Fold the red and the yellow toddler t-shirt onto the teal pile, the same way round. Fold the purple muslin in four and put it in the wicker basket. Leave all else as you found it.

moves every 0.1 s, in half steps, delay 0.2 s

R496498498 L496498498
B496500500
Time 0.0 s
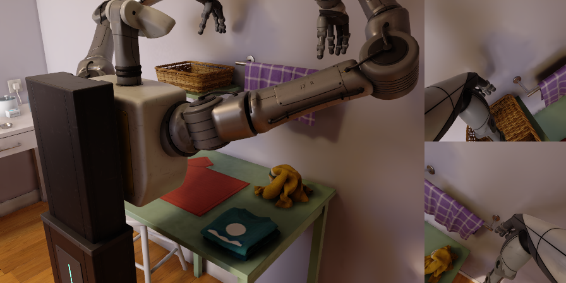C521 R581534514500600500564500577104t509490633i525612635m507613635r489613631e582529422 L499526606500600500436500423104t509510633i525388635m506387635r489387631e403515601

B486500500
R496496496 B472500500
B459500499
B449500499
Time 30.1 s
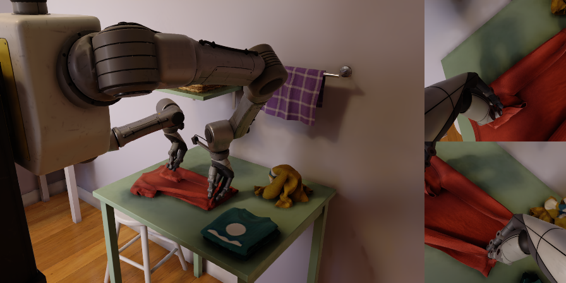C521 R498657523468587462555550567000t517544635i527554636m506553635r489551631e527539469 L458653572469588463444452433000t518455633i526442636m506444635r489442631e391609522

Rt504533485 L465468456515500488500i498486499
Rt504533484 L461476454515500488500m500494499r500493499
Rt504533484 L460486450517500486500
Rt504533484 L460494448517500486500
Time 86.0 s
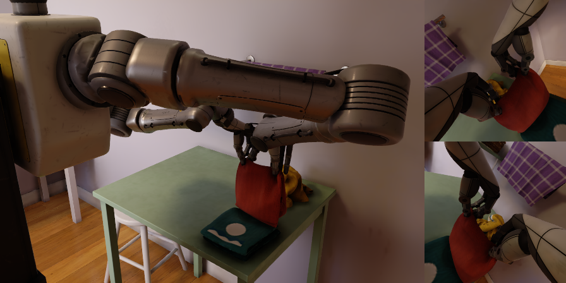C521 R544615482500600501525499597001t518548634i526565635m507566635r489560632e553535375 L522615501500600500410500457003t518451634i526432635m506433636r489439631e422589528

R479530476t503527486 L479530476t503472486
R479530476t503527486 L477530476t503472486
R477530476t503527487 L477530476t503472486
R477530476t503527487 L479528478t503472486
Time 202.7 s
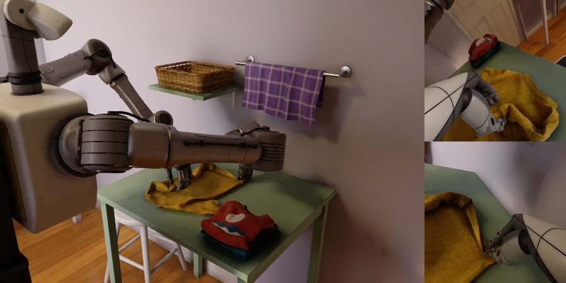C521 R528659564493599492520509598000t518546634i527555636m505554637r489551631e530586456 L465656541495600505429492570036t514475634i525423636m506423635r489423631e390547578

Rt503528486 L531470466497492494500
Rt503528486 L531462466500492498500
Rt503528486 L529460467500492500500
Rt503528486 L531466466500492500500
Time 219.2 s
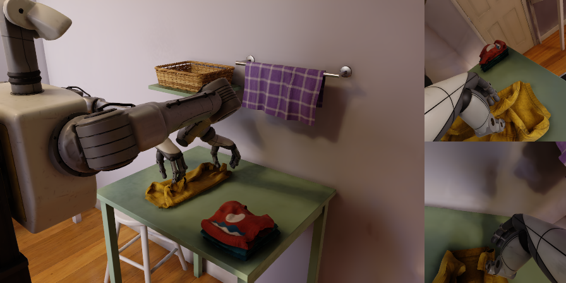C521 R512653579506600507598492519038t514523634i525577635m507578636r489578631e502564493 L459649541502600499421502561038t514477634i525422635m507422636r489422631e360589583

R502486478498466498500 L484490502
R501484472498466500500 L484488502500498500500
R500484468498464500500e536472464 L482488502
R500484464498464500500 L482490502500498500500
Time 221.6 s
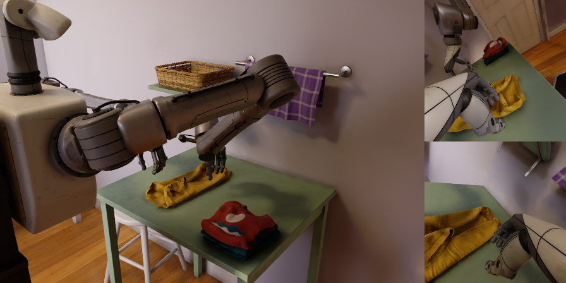C521 R498643539500600500530500595038t514523634i525577635m507578636r489578631e531543452 L441643548500600499413500550038t514477634i525422635m507422636r489422631e339581583

R500494496 L500494496
R500484498e498484504 L500484496e506484501
R500470498e499470506 L500470498e504468502
R498456498e498460504 L500456498e504458500
R498448496e498454502 L500448498e504456502
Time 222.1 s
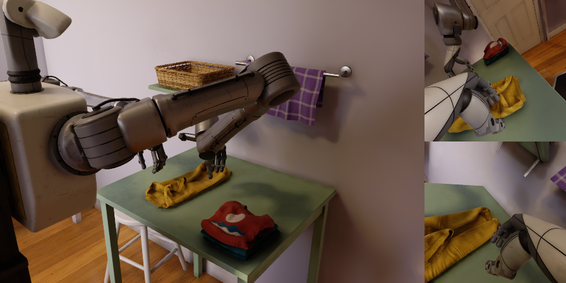C521 R498641539500600500530500595038t514523634i525577635m507578636r489578631e531542452 L441641548500600499413500550038t514477634i525422635m507422636r489422631e339579583

R500448498e498452500 L500446498e504456502
R500456498e498460502 L500456498e504464500
R500462498e500464504 L500462498e504466500
R500458498e500462504 L500458498e504462500
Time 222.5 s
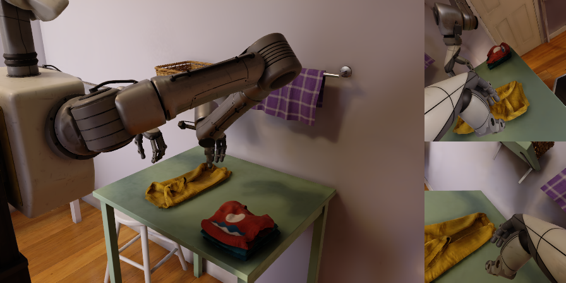C521 R498631539500600500530500595038t514523634i525577635m507578636r489578631e531532452 L441631548500600500413500550038t514477634i525422635m507422636r489422631e339569583

R500452498e498456502 L500452498e504456500
R498454498e498458502 L500456496e504460500
R498458498e498462504 L500458496e504464500
R500460498e500464504 L500460498e504464500
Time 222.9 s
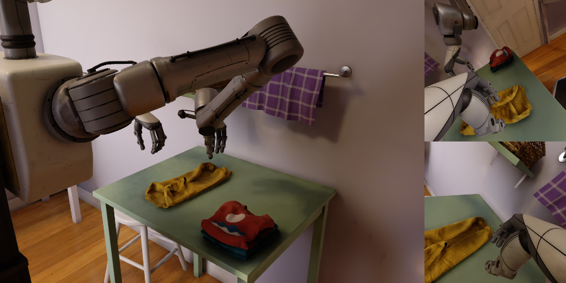C521 R498622539500600500530500595038t514523634i525577635m507578636r489578631e531523452 L441622548500600500413500550038t514477634i525422635m507422636r489422631e339560583

R500464498e500466504 L500464498e504464500
R500474496e501476506 L500474498e504474500
Re500490504
hold
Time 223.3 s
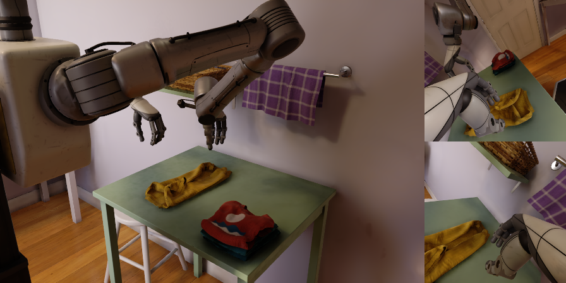C521 R498614539500600500530500595038t514523634i525577635m507578636r489578631e531514452 L441614548500600499413500550038t514477634i525422635m507422636r489422631e339552583

hold
hold
hold
R487504491i500501500m500501500r500501500 L499504494500492500500t500501500i500499500m500499500r500499500
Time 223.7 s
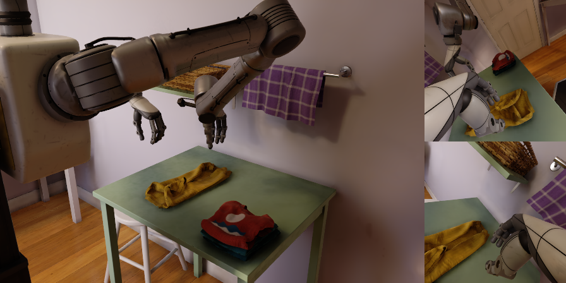C521 R498614539500600500530500595038t514523634i525577635m507578636r489578631e531513452 L441614548500600499413500550038t514477634i525422635m507422636r489422631e339550583

R474514485502500502500 L501514490500484500500
R459526476 L501524488498476500500
R453530473502500504500e501536512 L502530484498472500500e504522498
R457528477e499532512 L505528475498480500500e496598478
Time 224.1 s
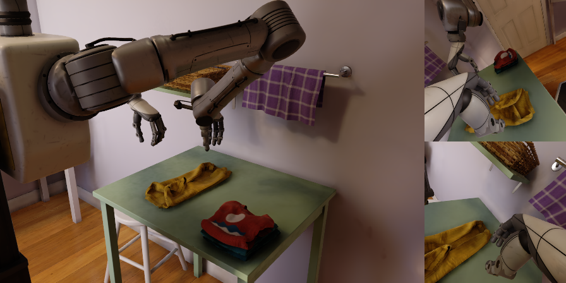C521 R495616537499600500530500595039t514523634i525578635m507578636r489579631e532515452 L441616547500600499410500543039t514477634i525422635m507421636r489421631e339550583

R466522482500500502500 L502520486500482500500e480672448
R472518485500500502500 L498516496500480500500e480682428
R472516485500500502500 L496518498500478500500e493660420
R466524480500500504500 L499524492500474502500e509664398
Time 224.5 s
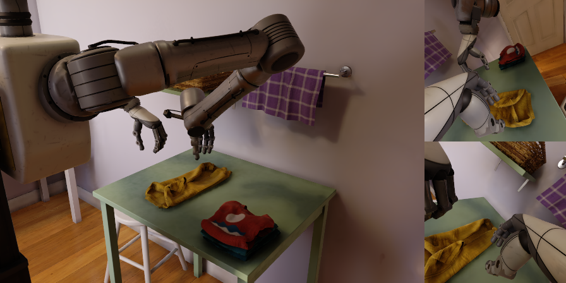C521 R487621533498600501530500595039t514523634i525578635m507579636r489579631e532522454 L442621544500600498404501530040t514477634i525422635m507421636r489421631e337569578

R459530476 L501532490500468502500e522666375
R459534476502500504500 L503534488498466502500e531646366
R461536478502500504500 L502536486498466502500e534616370
R459540478500500504500 L502540484500468502500e529588380
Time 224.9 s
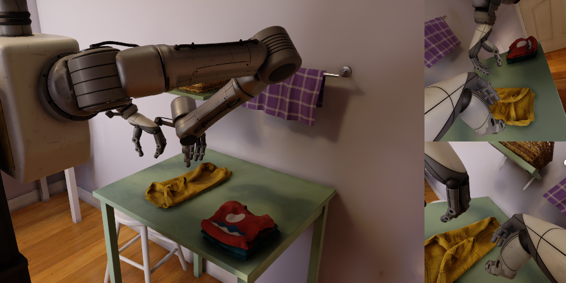C521 R479627529496600502530500595039t514523634i525578635m507579636r489579631e532528456 L442627543500600496400501507040t514477634i525422635m507421636r489421631e337604557

R457544479500500504500 L502544484500470500500e522570389
R455550479 L502550484498470500500e518558391
R457552479502498504500 L504552483498470500500e516546394
R462550480 L504550483498474498500e515536400
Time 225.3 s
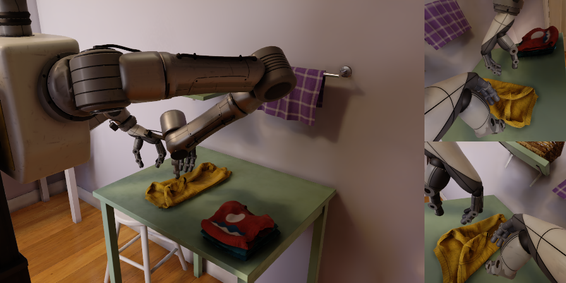C521 R470636525493600503530500595039t514523634i525578635m507579636r489579631e531540459 L442636540501600493402500483040t514477634i525422635m507421636r489421631e342624531

R472544483500498502500 L504542483498478498500e514526412
R481534488500498502500 L503532488498482500500e513518432
R487522493 L501524492500486500500e511510453
R494512497 L501512494e505506475
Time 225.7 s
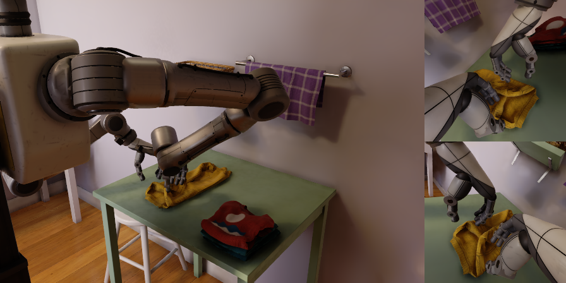C521 R463647522491600503529499596039t514523634i525578635m507579636r489579631e528552460 L443647537503599490407499464040t514477634i525422635m507421636r489421631e344632509

L502502496
hold
hold
hold
hold
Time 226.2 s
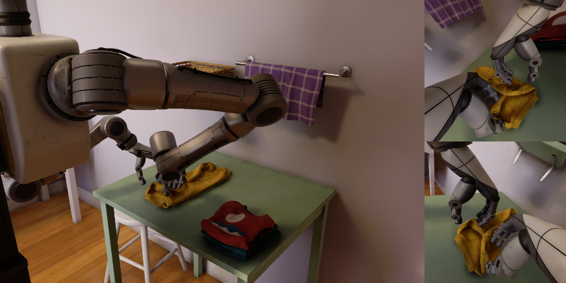C521 R462649521490599503529499596039t514523634i525578635m507579636r489579631e528556460 L444649537504600491408500460040t514477634i525422635m507421636r489421631e346634503

hold
R498498500
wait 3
R500506498 L500506498
R500514500 L500514500
R500522500 L500522500
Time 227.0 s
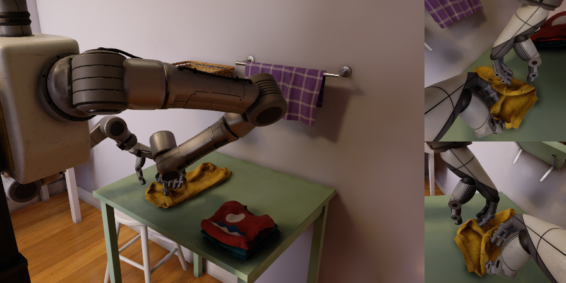C521 R462649521490599503529499596039t514523634i525578635m507579636r489579631e528555460 L444649537503600491408500460040t514477634i525422635m507421636r489421631e346634503

R500528500 L502526500
R500530500 L502530498
R500530500e494522499 L502530500
R500526500e494518501 L502528500
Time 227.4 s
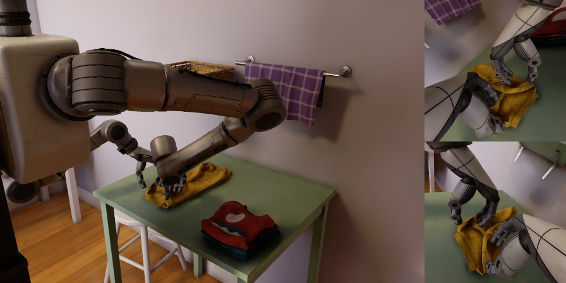C521 R462654522490599503529499596039t514523634i525578635m507579636r489579631e527559460 L444654537503600491408499460040t514477634i525422635m507421636r489421631e345634501

R500522500e496516498 L502522498
R502518498e498514496 L500516498
R500512498e498508498 L500512498
R500506500
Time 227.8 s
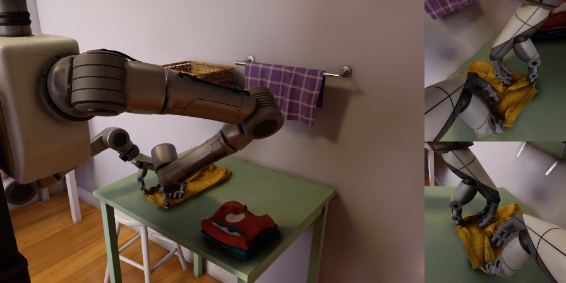C521 R462660522490599503529500596039t514523634i525578635m507579636r489579631e526564460 L445660537503600491408499460040t514477634i525422635m507421636r489421631e344634499

Rt500499500
hold
Rt500500501
Ri500498500m500499501r500498500 Lt500498500m500500501r500501500
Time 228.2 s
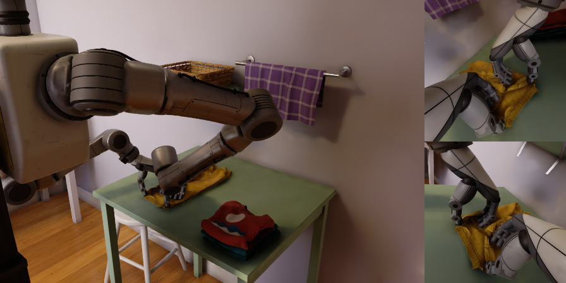C521 R462661522491599504529499596039t514523634i525578635m507578635r489579631e525565459 L445661537504600491408500460039t514477634i525422635m507422635r489421631e344634499

Rt501504500i500495500m500496500r500495500 L500504500t501495500i500504500m500504500r500505500
R502504500t501506500i500495500 L502504502t501495500
R502504502i500495500m500495500r500495500 L502504502t501495500i500504500m500504500r500505500
R502504504t501505500i500495500m500496501r500495500 L502504502t501496500i500504500m500503501r500505500
Rt501505500i500495500m500496501r500495500 Lt501496500i500504500m500503501
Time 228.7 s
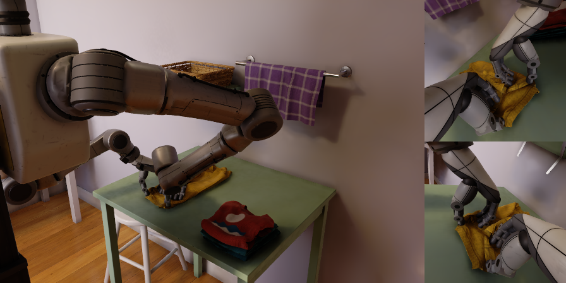C521 R463661522491599504529499596032t515526634i525574635m507574635r489575631e525564460 L446661537504600492408501460031t515473634i525425635m507426634r489425631e344634499

R502504502t501505500i500495500m500496501r500495500 L500504502t501496500i500504500m500503501r500505500
R502504502t501505500i500494500m500496500r500495500 L500504502t501496500i500504500m500504500r500505500
R502504502t501505500i500494500m500496500r500495500 L502504502t501496500i500504500m500504501r500505500
R502504502t501505500i500494500m500496501r500495500 L502504502t501496500i500504500m500503501r500505500
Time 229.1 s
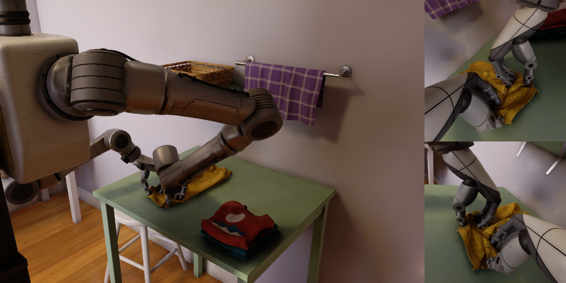C521 R463661523491599504529499596023t515530634i525569636m507570635r489570631e525564460 L446661538504600492408500460023t515469634i525429635m507430635r489429631e345634500

R502504502t501506500i500494500m499496501r500495500 L500504502t501496500i500504500m500503501r500505500
R504504502t501506500i500493500m499496501r500495500 L500504502t501496500i500504500m500504500r500505500
Rt501506499i500493499m500495500r500495500 L500504502t501496500i500504500m500504500r500505500
R504504500t501506500i499492499r500495500 L500504504t501496500i500504500m500504501r500505500
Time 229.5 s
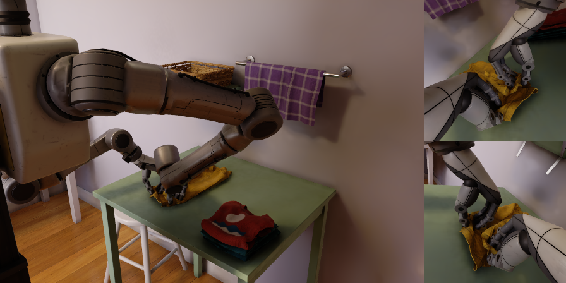C521 R464661524491599504529499596010t516536635i525561636m507563635r489563632e525564460 L447661538504600491408500460012t516464634i525435635m507436635r489435631e346634500

R502504500t501506499i499493498m500496500r500494500 L500504504t501495500i500505500m500504501r500505500
R502504500t501507499m500496500r500494500 L500504502t501495500i500505500m500504501r500505500
Rt501503499m500496501r500494499 Lt501494500i500505500m500505500r500506500
Ri500499500m500495500r500495499 Lt501493499i500505500m499505500r500506500
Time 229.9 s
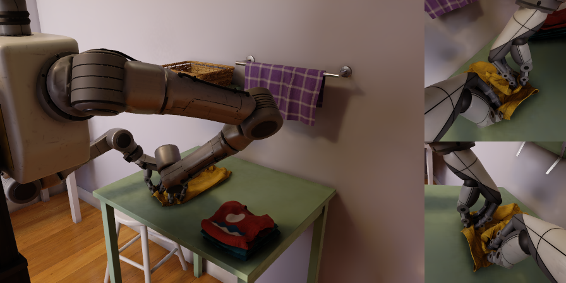C521 R464661525491599504529499596002t516538635i525554636m507559635r489557632e525564460 L448661539504600491408500461004t517461635i525440635m507441635r489440632e347634501

Rt501510497i499496498m499499499 Lt501497499i500506500m499501500r500507499
Rt503522493i497490496m499497498 Lt501495499m500501500
Rt504532487i495484492m499494496 Lt502483495i498507497m500504498
Rt504535485i495481491m500492496 Lt504472489i497511494m500508496
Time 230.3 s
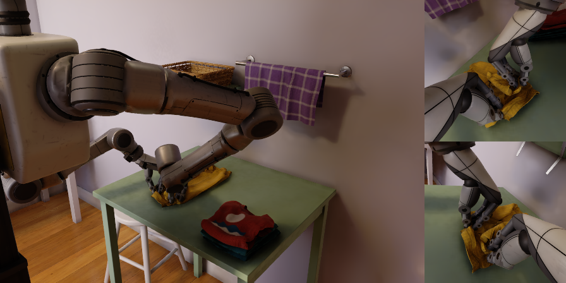C521 R464661525491599504529499596002t516538635i525554635m506557635r489552631e525564460 L448661539504600491408500461001t517461636i526444636m506443636r489446632e347634501

Rt504534485 Lt505463484i496515492m499511495
Rt504533485 Lt505464484i496516492
R500502498t504533485 L498504500t504465484
R500494500t504533485 L498496502t504466484
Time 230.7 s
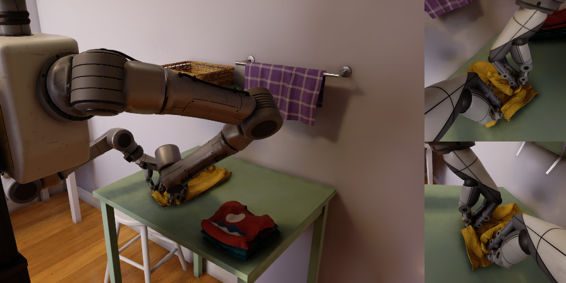C521 R464661525491599504529499596000t517540635i525554636m507557635r489552631e525564460 L448661539504600491408500460000t517458635i525444636m507443636r489448632e347634501

R504482502t504533485 L500484504t504466484i500520491
R509468507t504533485e508470503 L505470510t504466484
R511458511t504533485e509458507 L509458513t504467485
R511454513502500500500t504533485e509458505 L512454515502500498500t504467485
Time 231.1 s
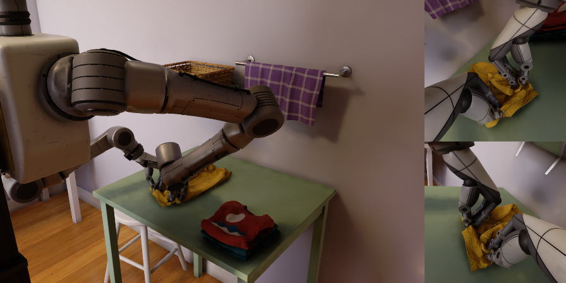C521 R465659525490599503529499596000t517540635i525554636m507557635r489551631e526563460 L448659540503600491408500460000t517457635i523442636m506444636r489449631e348634502

R511456513504500498500t504533485e506464503 L511456513504500498500t504468485
R514458515504500496500t504533485 L514456515504500498500t504468485
R516458516504500496500t504533485 L516458516504500496500t504468485i496518492e522494532
R518460518t504533485 L518460520t504468485
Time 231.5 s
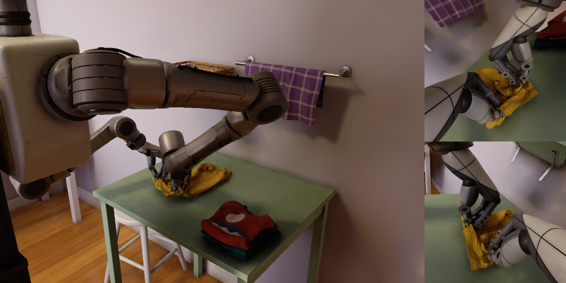C521 R468650529491599505529497596000t517540635i525554636m507557635r489551631e528554461 L451650543505600493408501460000t517456635i525444636m506444636r489449631e352633506

R519462522504500498500t504533485 L519464522504500498500t504468485
R523468524506500495500t504533485 L523466524506500495500t504468485
R525472525506500495500t504533485e500474504 L525470525506500495500t504468485
R525474527506500495500t504533485 L525474527506500495500t504468485
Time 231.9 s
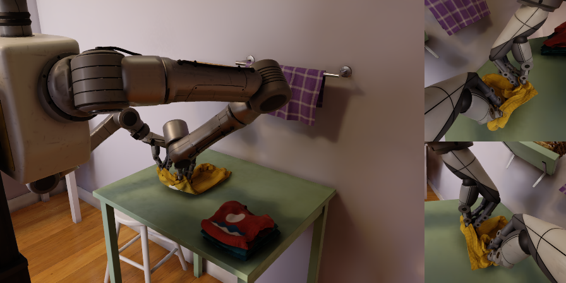C521 R472642533494600508529494596000t517540635i525554636m507557635r489551631e529547460 L455642548507600495408505460000t517456635i527445636m506444636r489449631e357632513

R525476529504500496500t504533485 L525478529506500495500t504469485
R527480529504500496500t504533485 L526480531504500496500t504469485
R527482529504500496500t504533485 L525482529504500496500t504469485
R525484525504500498500t504533485e498488504 L523484526t504469485
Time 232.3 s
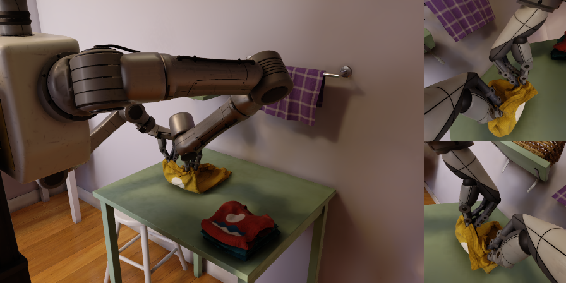C521 R478636540497599511528491595000t517540635i525554636m507557635r489551631e530542461 L461637554510599498408509461000t517456635i527445636m506444636r489449631e362630517

R521486522504500498500t504533485e498488504 L521488522504498498500t504469485
R516490516504500498500t504533485 L514490517504498498500t504469485
R511494509t504533485 L509492511504500498500t504469485
R504496504t504533485 Lt504469485
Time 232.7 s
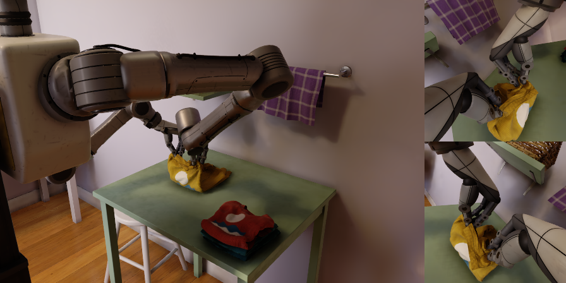C521 R483634545499599513528488595000t517540635i525554636m507557635r489551631e530539461 L466634560512599500409511461000t517456635i527445636m506444636r489449631e367628522

Rt504533485 Lt504469485
Rt504533485 Lt504469485
R498498498t504533485 Lt504469485
Rt504533485 Lt504469485
Rt504533485 Lt504469485
Rt504533485 L498498500t504469485
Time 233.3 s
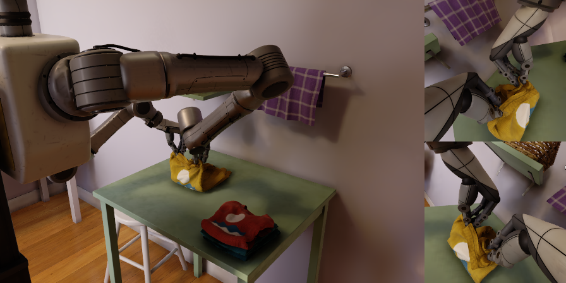C521 R485633546499599514528487595000t517540635i525554636m507557635r489551631e530539461 L467633561513599501409512461000t518455635i527445636m506444636r489449631e368627522

Rt504533485 Lt504469485
Rt504533485 Lt504469485
Rt504533485 Lt504469485
Rt504533485 Lt504469485
Rt504533485 Lt504469485
Rt504533485 Lt504469485
Rt504533485 Lt504469485
Rt504533485 Lt504469485
Rt504533485 Lt504469485
Rt504533485 Lt504469485
Rt504533485 Lt504469485
Rt504533485 Lt504469485
Rt504533485 Lt504469485
Rt504533485 Lt504469485
Rt504533485 Lt504469485
Rt504533485 Lt504469485
R502498502t504533485 L500500502t504469485
R507500507502500498500t504533485 L505500510t504469485
R516502516504500498500t504533485 L514502517502500498500t504469485
R523504524504500498500t504533485 L523504524504500496500t504469485
R527506527504500496500t504533485e493510511 L527506529506500495500t504469485
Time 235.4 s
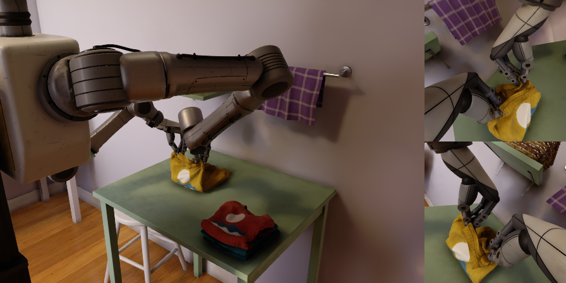C521 R486633547500599514528486595000t517540635i525554636m507557635r489551631e530539461 L468633562513599501409512461000t518455635i527445636m506444636r489449631e368627523

R527508529506500495500t504533485e493512511 L528508531506500495500t504469485
R527510529506500495500t504533485 L525510529506500495500t504469485
R527514529506500495500t504533485 L525514529506500495500t504469485
R527514529506500495500t504533485 L527514529506500495500t504469485e512488515
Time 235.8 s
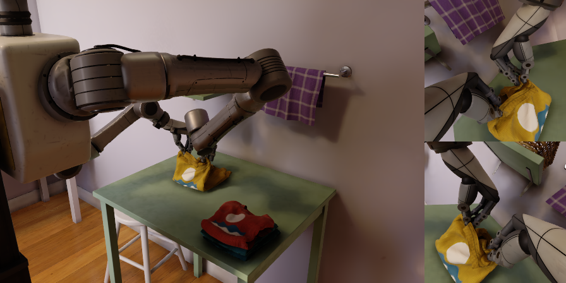C521 R492636554503598517528483595000t517540635i525554636m507557635r489551631e529541462 L474636570516599504409516462000t518455635i527445636m506444636r489449631e372625525

R527516527506500495500t504532485 L525516527506500495500t504469485
R527516527502500498500t504532485 L525516527t504469485
R525520527498500502500t504532485 L525520527498500500500t504469485
R525522527496502504500t504532485e486512520 L523524528494500505500t504469485
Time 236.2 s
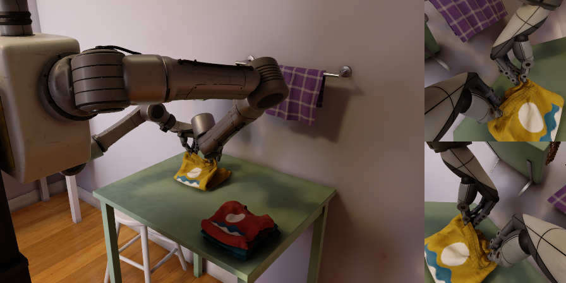C521 R499639561506598520527479594000t517540635i525554636m507557635r489551631e528546463 L481639576518598508410520462000t518455635i527445636m506444636r489449631e374623528

R525526525495502507500t504532485 L523526528492498505500t504469485
R523528524493500507500t504532485 L521528526494498505500t504469485
R521528522494500505500t504532485 L521528522494500505500t504469485e525474527
R518528520494500505500t504532485 L518526518494500505500t504469485e518468536
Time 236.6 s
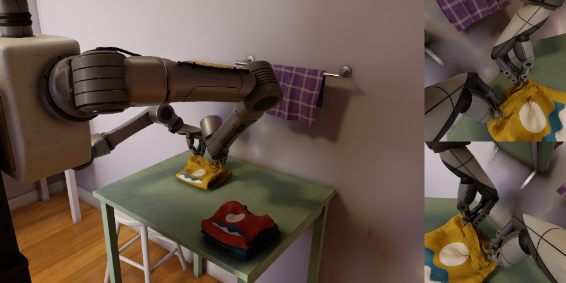C521 R504645567501599516528484595000t517540635i525554636m507557635r489551631e525549466 L486645582515599503409515461000t518455635i527445636m506444636r489449631e380620532

R516526516t504532485 L514526517496500504500t504469485e514472535
R511522511496500502500t504532485 L510522515498500504500t504469485
R509516507t504532485 L507516509498500502500t504469485
R504508504498500502500t504532485 L504508504498500500500t504469485
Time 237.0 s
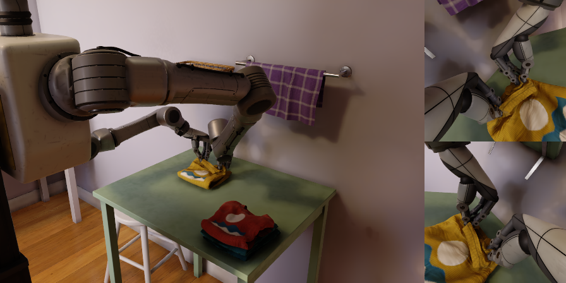C521 R508651571498599513528489595000t517540635i525554636m507557635r489551631e522553470 L490651587511599500409510461000t518455635i527445636m506444636r489449631e384615538

R500502500t504532485 L500502500t504469485
Rt504532485 Lt504469485
Rt504532485 Lt504469485
R500498498t504532485 Lt504469485
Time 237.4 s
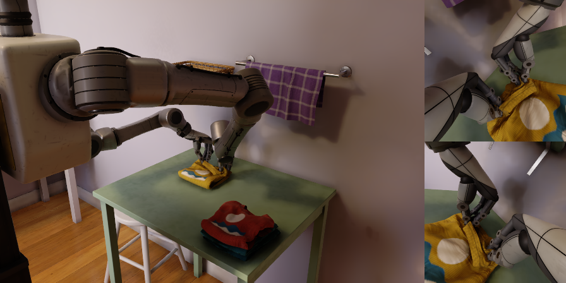C521 R509653572497599511528490595000t517540635i525554636m507557635r489551631e520554472 L491653588511599498409509461000t518455635i527445636m506444636r489449631e386613540

Rt504532485 Lt504469485
Rt504532485 Lt504469485
Rt504532485 Lt504469485
Rt504532485 Lt504469485
Rt504532485 Lt504469485
Rt504532485 Lt504469485
Rt504532485 Lt504469485
Rt504532485 Lt504469485
Rt504532485 Lt504469485
Rt502524490i497488495m499498498r500505501 Lt502478490i496509495m500504497r499494501
R500498498502500498500t499502497i500507500m499511500r499519502 L500496500t499500498i498493500m500490500r499485502
Rt497484500i501520501m499521501r500527500 Lt496520500i499478501m500479501r500475501
R500496498t496478500i500522500r500520499 L498496500502500500500t496524500i499478500m500482500
R500496498t497480500i499517499m500513500r500509499 Lt496523500i499482499m500486499r501490499
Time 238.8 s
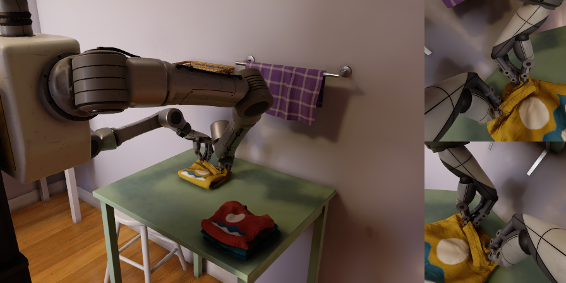C521 R509653572497599512528490595001t517542634i525557636m507560634r489558632e521554472 L491653588511599498409509461000t518454634i526442636m507441635r488442632e386613539

R500496498502500498500t499491500i499510499m500505500r500505500 L498498500502500498500t498510499i499493499m500493499r500493499
Rt500498500i500504499 Lt500503500
R500498498r500503500 L500496498
R500496498502500500500 L500496498502500500500
